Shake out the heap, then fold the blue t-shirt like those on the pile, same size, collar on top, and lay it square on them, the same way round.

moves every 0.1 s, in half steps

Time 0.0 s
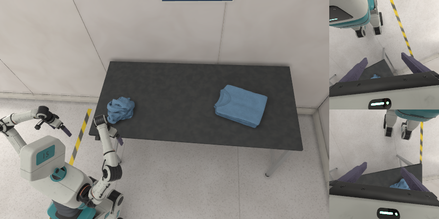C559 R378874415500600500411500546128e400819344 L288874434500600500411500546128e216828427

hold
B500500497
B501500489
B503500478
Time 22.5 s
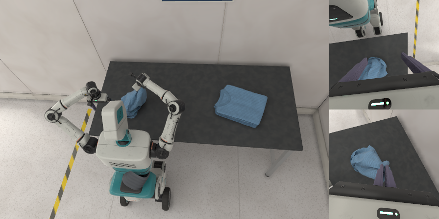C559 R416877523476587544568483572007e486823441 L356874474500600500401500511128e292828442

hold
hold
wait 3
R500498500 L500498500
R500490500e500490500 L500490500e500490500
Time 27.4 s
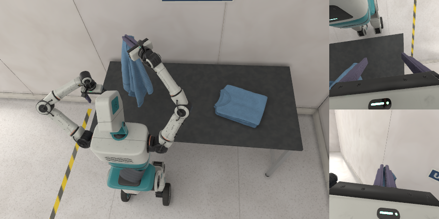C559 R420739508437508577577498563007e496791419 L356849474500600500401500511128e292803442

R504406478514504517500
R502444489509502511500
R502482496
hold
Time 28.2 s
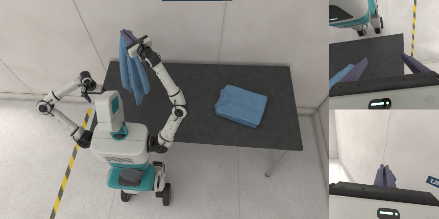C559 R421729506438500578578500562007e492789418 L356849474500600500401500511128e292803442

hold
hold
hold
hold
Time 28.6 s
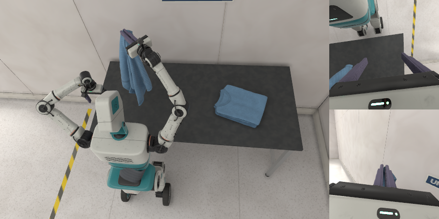C559 R421729506438500578578500562007e492789418 L356849474500600500401500511128e292803442

hold
hold
hold
hold
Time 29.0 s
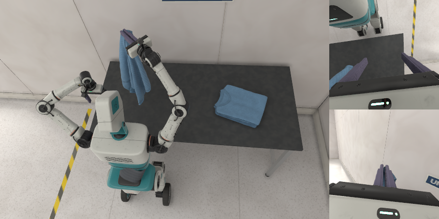C559 R421729506438500578578500562007e492789418 L356849474500600500401500511128e292803442

hold
hold
hold
hold
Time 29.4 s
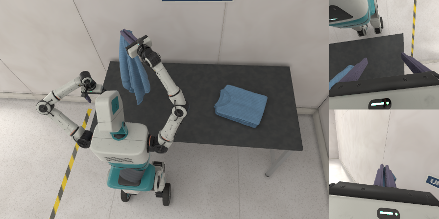C559 R421729506438500578578500562007e492789418 L356849474500600500401500511128e292803442

hold
hold
hold
hold
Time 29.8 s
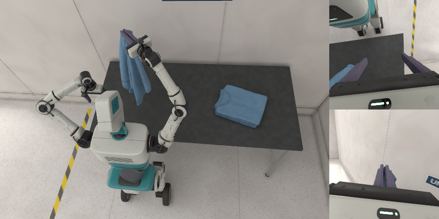C559 R421729506438500578578500562007e492789418 L356849474500600500401500511128e292803442

hold
hold
hold
hold
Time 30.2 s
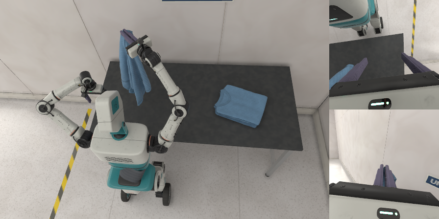C559 R421729506438500578578500562007e492789418 L356849474500600500401500511128e292803442

hold
hold
hold
hold
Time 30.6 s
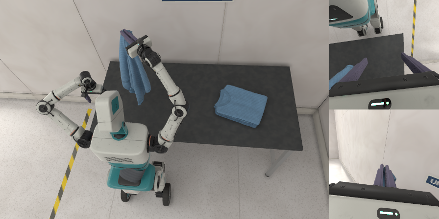C559 R421729506438500578578500562007e492789418 L356849474500600500401500511128e292803442

hold
hold
hold
R497550502e542522498 L494500502500492493500
R492600503e579548503 L488502501500482486500
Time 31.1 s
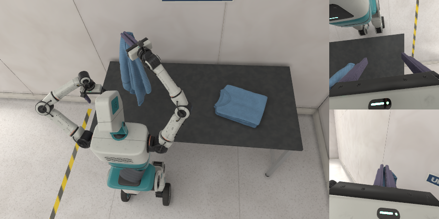C559 R420737506438500579579500562007e496790418 L355849474504600500400504506128e290804441

R494622502e583558502 L487502502499478481500
R493626500e570556501 L483502504499478481500
R487594499e543540503 L483500504499478481500
R487538499e512514504 L483500504499478481500e464544493
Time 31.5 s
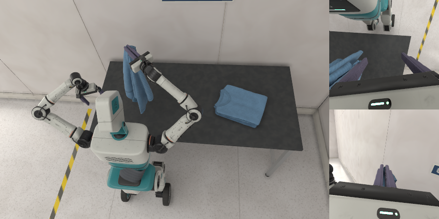C559 R418759506438499578578500562007e511802418 L352849475519598502402519489128e282811437

R490470499 L485502503500482486500e470540498
R494416502 L489502502499486491500
R497388499 L494500502499488491500
R497382499 L494500502499490491500
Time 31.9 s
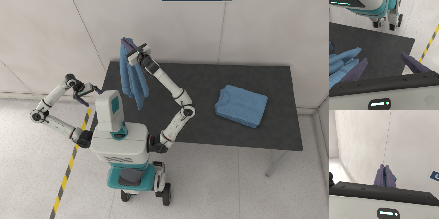C559 R417741507438501578578500562007e502796422 L350849475527596504406527479128e276818436

R494392499 L492500503499490491500e486526497
R493436500 L491500504501484487500e481536496
R495490503502502503500 L488498503501480483500
R499550503 L491498504500484486500
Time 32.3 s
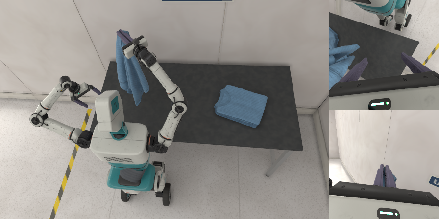C559 R415732507438500578578500562007e491790425 L347849476536593508413537467128e272825434

R501596502 L495500503499488491500
R501616502 L497500502500490493500
R496618501e562536473 L496500501499490491500
R492592498e538522477 L492500503499488488500
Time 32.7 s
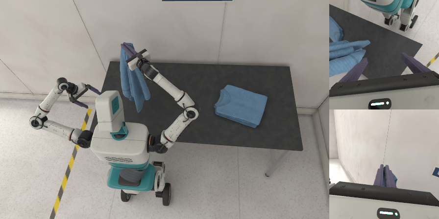C559 R415757507438499579579500562007e507799420 L346849477542590510419542460128e269830431

R490542499 L491498504500482486500e486538493
R491482501 L491498504500482486500e485538488
R493424500 L493500504499486488500
R496390498 L495498503499488491500
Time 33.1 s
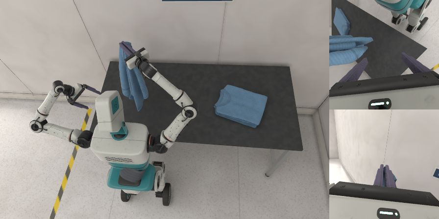C559 R414748507438500578578500562007e505798420 L345849478549586516429550451128e266837429

R497382499 L497500502499490491500
R496388501 L497500502501490490500
R493428500 L495498503499486488500
R494478502 L494498506499480484500
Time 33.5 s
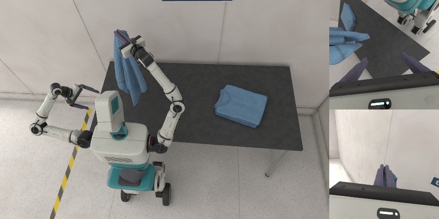C559 R412730507437501578578500563007e489790425 L344849478554581521439555443128e265841426

R499538503 L497498507500482486500
R499588503e572528478 L498498504501488490500
R499614503 L501498502499490491500
R497618499 L498498501499490491500
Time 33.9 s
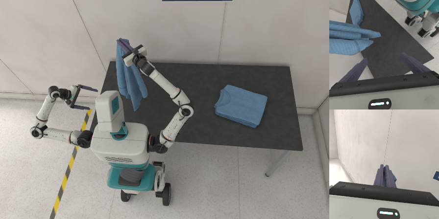C559 R411749507438499579579500562007e500795422 L343848479559577526450560437128e263847423

R494600499 L498498504501488490500
R492552498 L501498504500482486500
R492494498 L501498504499482484500
R493436500 L499498503497488485500
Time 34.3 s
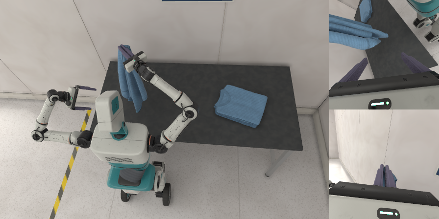C559 R410756507438499579579500562007e506798419 L343848480563570533465564432128e262852420

R494398502499500498500 L501498502495494489500
R496386501 L501498502493498490500
R497386499 L500498500495498489500
R496416501 L503498501493494486500
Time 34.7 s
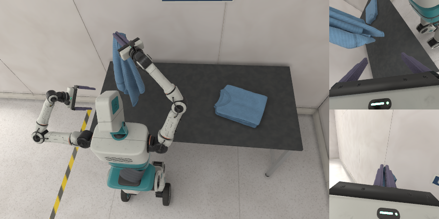C559 R409732507437501578578500563007e490790425 L344847480568566532472564428128e262855419

R493462500 L504498502490492478500
L506496506488492474500
R501496502 L506494506488492474500
L504494507488492474500
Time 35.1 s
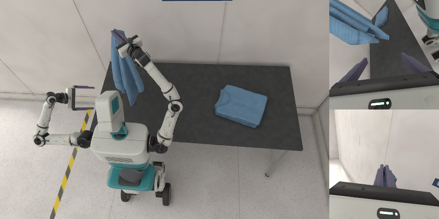C559 R408729508438500578578500562007e486789426 L345846481577555532489561421128e262861416

L503496508488492474500
L502496511487492473500
L504494509487492473500
L504494509488492474500
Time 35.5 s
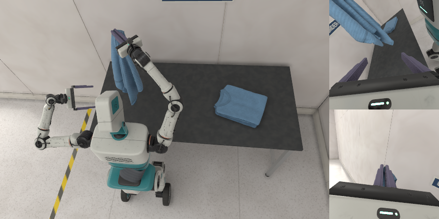C559 R408729508438500578578500562007e486789426 L345845484585541532506552415128e262866412

L504494509488492474500
L503494512488490474500
L503494515488490474500
L503494515488492474500
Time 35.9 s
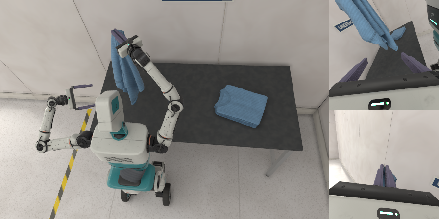C559 R408729507438500578578500562007e486789426 L346844487590527535521541412128e263870408

L502496513488492474500
L502496513488492474500
R500500500 L503494515488492474500
L502494518488490474500
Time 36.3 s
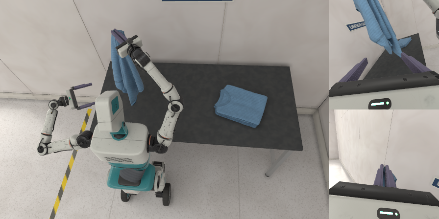C559 R408729508438500578578500562007e486789426 L347843490592513538534527410128e264874404

L501494516488490474500e508522490
L501494516488492474500
L501494519488492474500
L501496519485492474500
